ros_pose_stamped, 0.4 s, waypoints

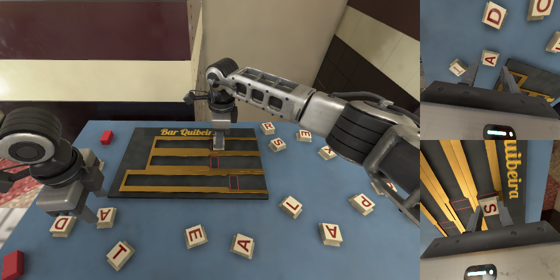R 536 -27 42, 0 1 -100, 100 -2 0, 33. L 313 244 69, 0 0 -100, 100 9 0, 48. Base. Head 0 46. Camera 121 0 467, 70 0 -72, 0 -100 0
right_pose: {position: {x: 0.5361, y: -0.0274, z: 0.0419}, orientation: {x: -0.713, y: -0.701, z: -0.001, w: 0.003}}
right_gripper: {position: 0.0328}
left_pose: {position: {x: 0.3129, y: 0.2443, z: 0.0690}, orientation: {x: 0.675, y: 0.738, z: -0.001, w: 0.001}}
left_gripper: {position: 0.0482}
base: {forward: 0.0000, left: 0.0000, turn_left: 0.000}
head: {pan: 0.000, tilt: 0.801}

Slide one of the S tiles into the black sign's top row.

right_pose: {position: {x: 0.5361, y: -0.0334, z: 0.0419}, orientation: {x: -0.713, y: -0.701, z: -0.001, w: 0.003}}
right_gripper: {position: 0.0217}
left_pose: {position: {x: 0.3129, y: 0.2436, z: 0.0689}, orientation: {x: 0.675, y: 0.738, z: -0.001, w: 0.001}}
base: {forward: 0.0002, left: -0.0002, turn_left: 0.000}
